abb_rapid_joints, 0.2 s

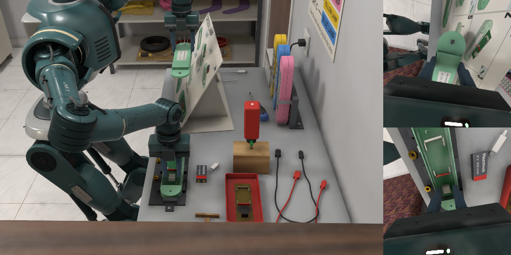R joints 97 70 -121 126 -104 69 -31, 338 -286 823, 1 0 -100, 100 0 1, 28. L joints 101 41 -83 122 104 -97 -8, 352 127 1020, 0 0 -100, 100 0 0, 52. Torso joints 363. Base. Camera 468 -1212 1638, -6 81 -58, 100 5 -3
T_ROB_R: MoveAbsJ [96.5,69.8,-120.5,126.3,-103.5,68.9,-31.4], vmax, fine, tool0;
T_ROB_R: g_MoveTo 27.7;
T_ROB_L: MoveAbsJ [100.5,41.3,-83.3,121.8,104.3,-97.1,-8.1], vmax, fine, tool0;
T_ROB_L: g_MoveTo 51.8;
Set_torso [363.2];
Set_base [0.0,0.0,0.0];

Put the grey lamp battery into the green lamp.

T_ROB_R: MoveAbsJ [97.4,66.9,-118.6,123.7,-100.5,70.0,-32.1], vmax, fine, tool0;
T_ROB_R: g_MoveTo 41.7;
T_ROB_L: g_MoveTo 41.9;
Set_base [-0.2,0.1,0.0];
